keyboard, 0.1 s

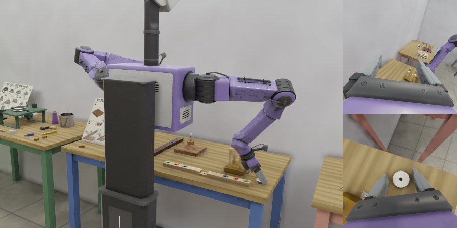R 446 614 1407, 56 83 -1, 0 -1 -100, 66. L 75 170 1735, 99 16 -6, -7 6 -100, 94. Base. Camera 636, 1 22 98, 100 -3 0

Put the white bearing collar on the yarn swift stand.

R> x40
